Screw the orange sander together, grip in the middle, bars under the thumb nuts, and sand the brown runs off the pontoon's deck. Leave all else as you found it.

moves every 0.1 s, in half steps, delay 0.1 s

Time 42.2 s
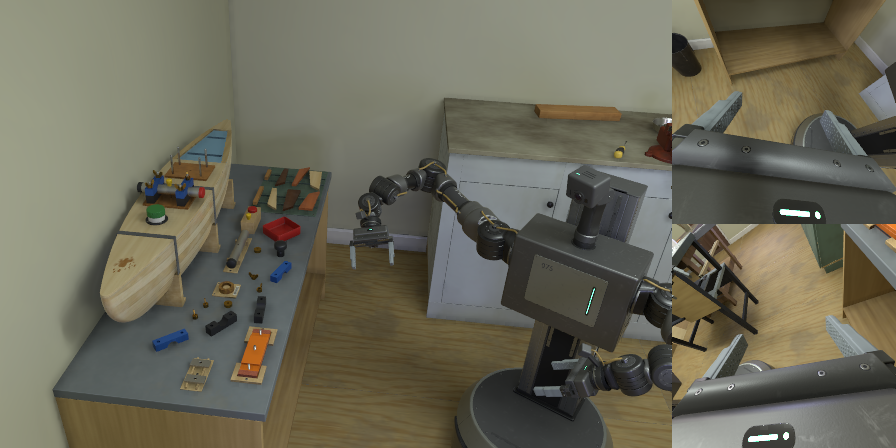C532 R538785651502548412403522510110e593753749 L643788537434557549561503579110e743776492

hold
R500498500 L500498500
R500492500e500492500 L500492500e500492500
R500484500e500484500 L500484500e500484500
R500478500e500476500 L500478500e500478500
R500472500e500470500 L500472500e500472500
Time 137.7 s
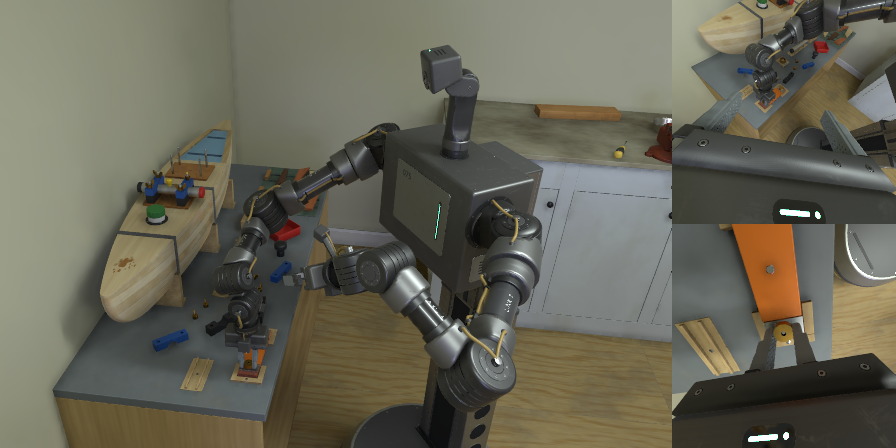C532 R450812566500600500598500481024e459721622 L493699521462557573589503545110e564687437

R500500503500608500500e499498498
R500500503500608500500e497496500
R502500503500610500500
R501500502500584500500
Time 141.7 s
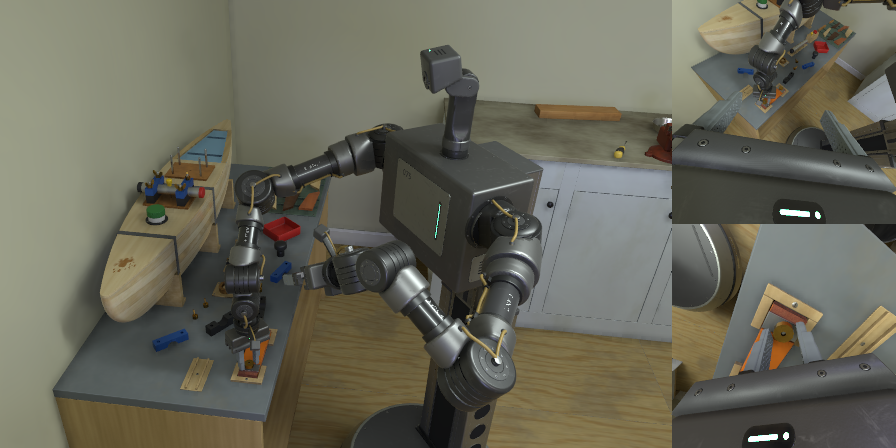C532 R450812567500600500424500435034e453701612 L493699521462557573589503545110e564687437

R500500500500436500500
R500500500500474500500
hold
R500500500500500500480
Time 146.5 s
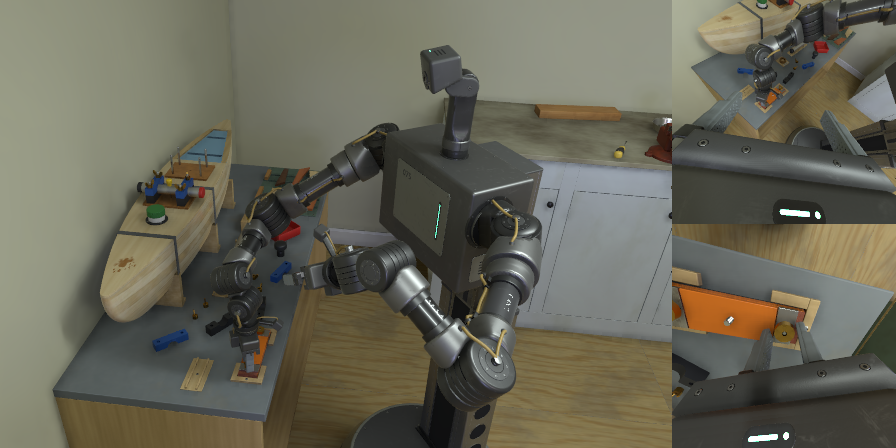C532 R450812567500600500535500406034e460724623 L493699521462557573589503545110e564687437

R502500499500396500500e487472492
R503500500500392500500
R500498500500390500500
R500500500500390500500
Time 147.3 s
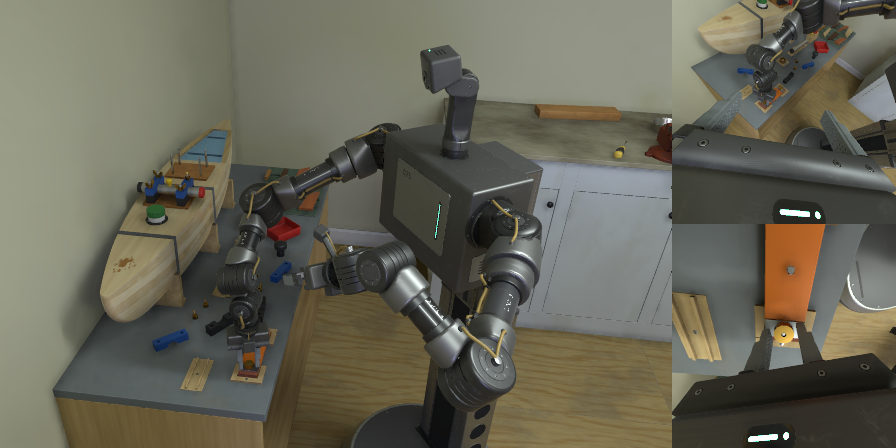C532 R450812567500600500595500531034e456715620 L493699521462557573589503545110e564687437

R501500502500392500500
R501500502500390500500
R500498500500392500500
R500500500500392500500
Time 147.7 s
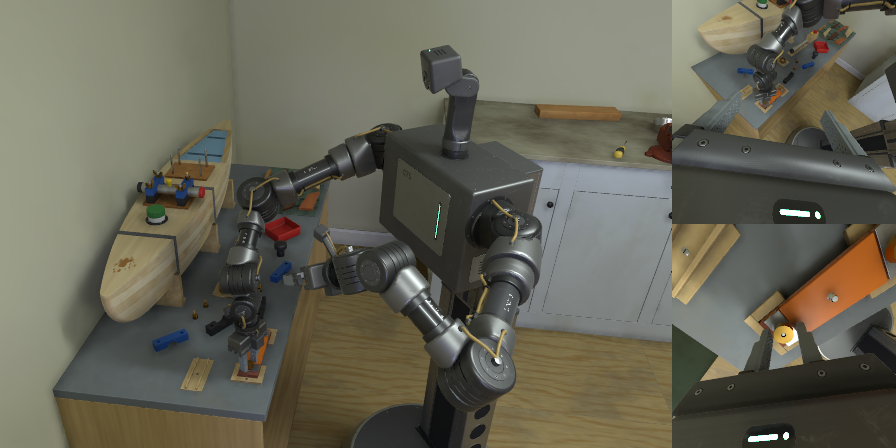C532 R450812567500600500545500589034e454709617 L493699521462557573589503545110e564687437

R500498500500392500500e494468482
R500500503500390500500
R500500503500392500500
R498500501500392500500e499484488
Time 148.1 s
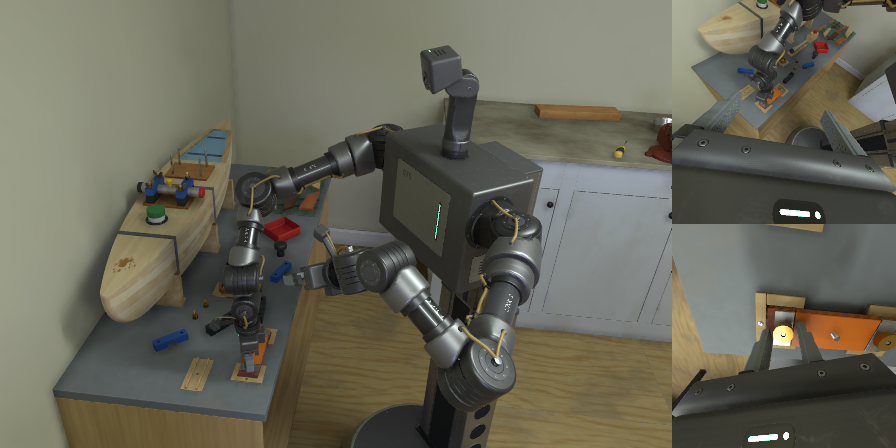C532 R450812567500600500469500595034e453704614 L493699521462557573589503545110e564687437

R498498501500390500500e499490496
R500500500499392498500e500498500
R500500500500392500500e501504504
R498500501500392500500e501506504
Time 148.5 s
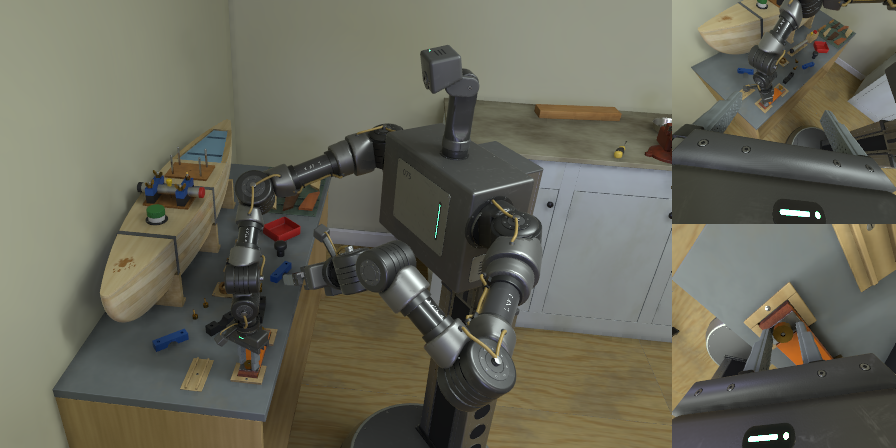C532 R450812567500600500411500546034e453701612 L493699521462557573589503545110e564687437

R498500501500390500500e500502503
R500500500500398500500
R500500500500436500500e500496497
R500498500500474500500
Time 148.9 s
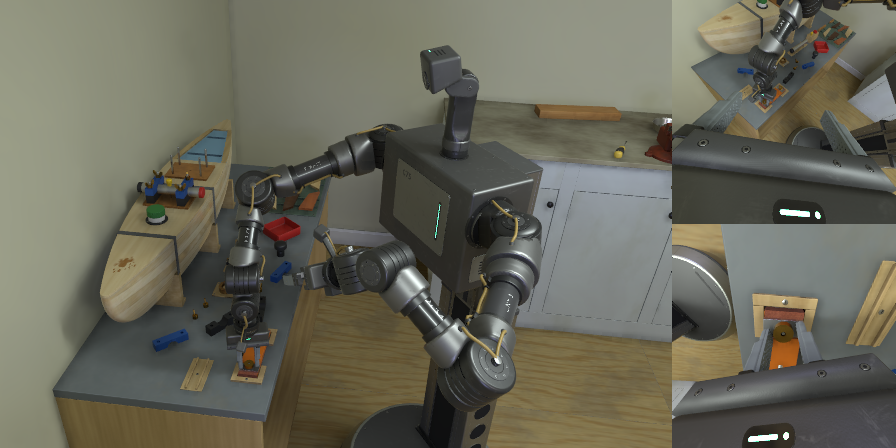C532 R450812567500600500403500474034e453701612 L493699521462557573589503545110e564688437

hold
R500500500500500500480
hold
R500500500
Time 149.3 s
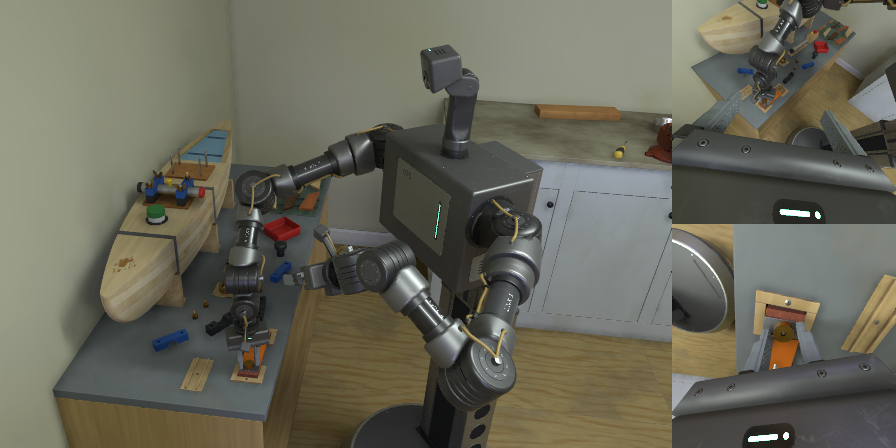C532 R450812567500600500405500469030e453701612 L493699521462557573589503545110e564687437

hold
R500500500500508500500
R500500500500546500500
R501500502500588500500
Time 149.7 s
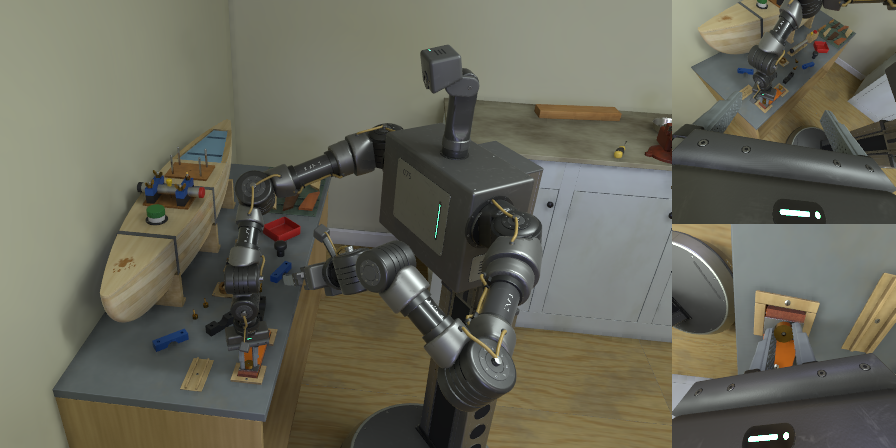C532 R450812567500600500403500474024e453701612 L493699521462557573589503545110e564687437

R501500502500612500500
R503500500500616500500
R502500499500614500500
R502500499500614500500
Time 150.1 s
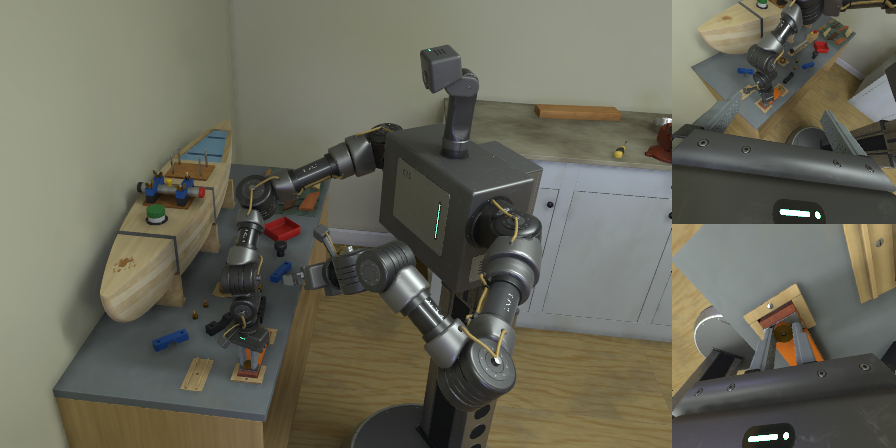C532 R450812567500600500414500550024e454707616 L493699521462557573589503545110e564687437

R502500499500614500500
R502500499500614500500
R500500500500614500500
R500500500500614500500e507522510
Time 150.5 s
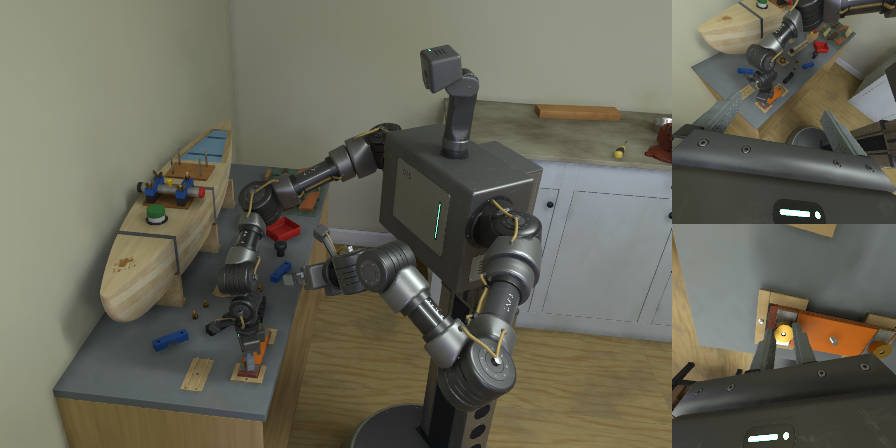C532 R450812567500600500478500598024e455713619 L493699521462557573589503545110e564687437

R500500500500614500500
R500500500500614500500
R500500500500616500500
R500500500500616500500
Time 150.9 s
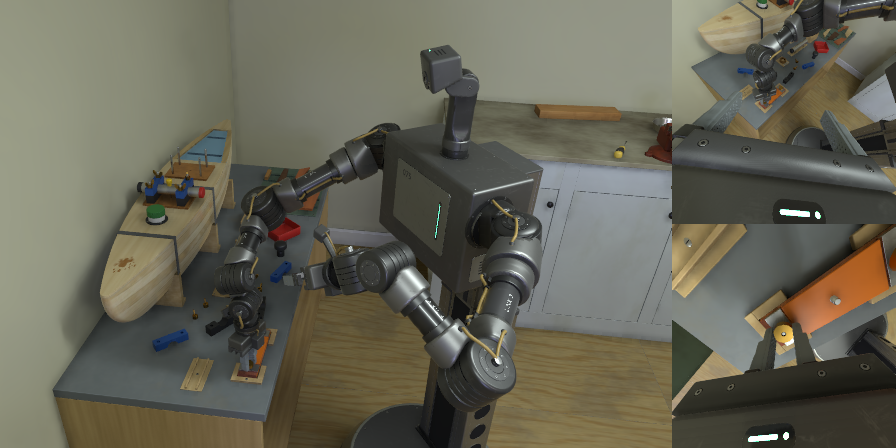C532 R450812567500600500557500582024e457718621 L493699521462557573589503545110e564687437

R500500500500614500500e506512501
R500500500502614499500
R500500500502614499500e500498497
R501500502500616500500e499498498
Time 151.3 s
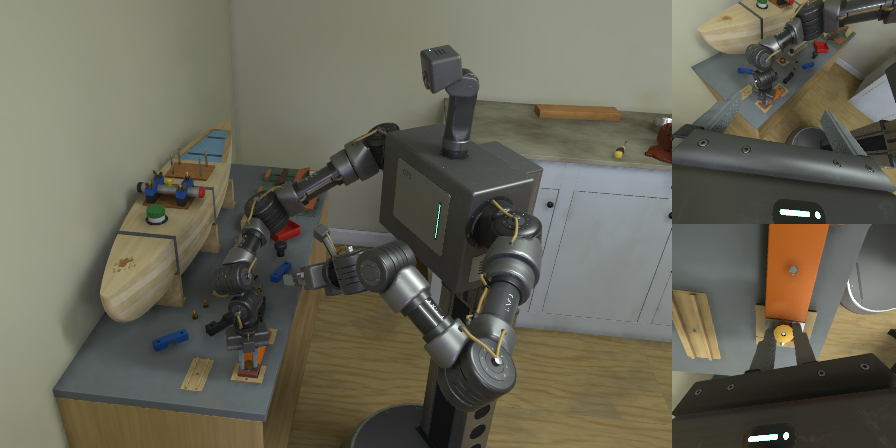C532 R450812566500600500599500514024e459722622 L493699521462557573589503545110e564687437

R501500502500616500500e497498500
R501500502500618500500e500500500
R500500500500610500500e500500497
R500500500500596500500
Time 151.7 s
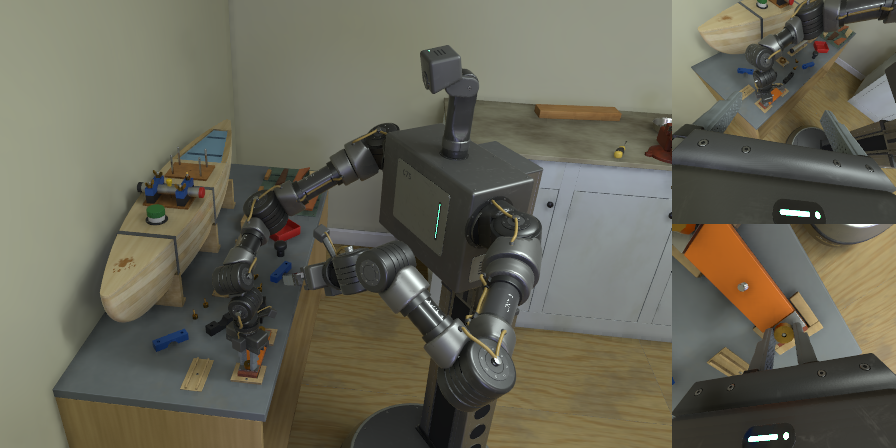C532 R450812567500600500579500438026e459722622 L493699521462557573589503545110e564687437

R500500500500570500500
R500500500499542498500
R500500500499518498500
hold
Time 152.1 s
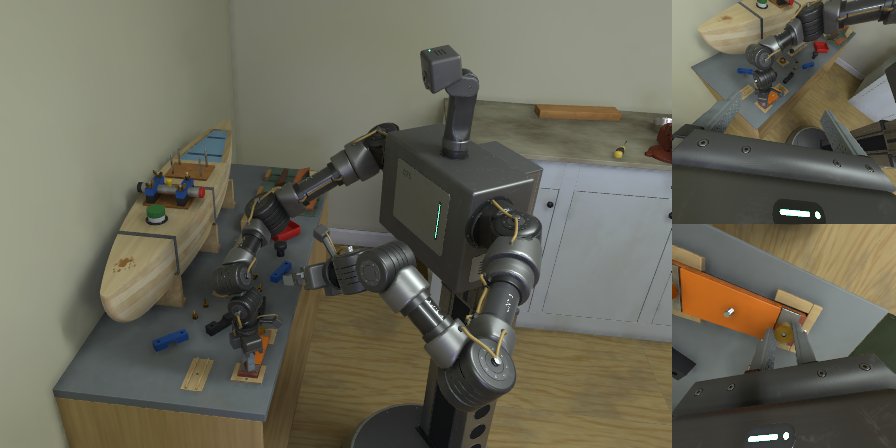C532 R450812567500600500546500411024e460723622 L493699521462557573589503545110e564687437

R500500500500502500500
hold
hold
R500500500500500500522
hold
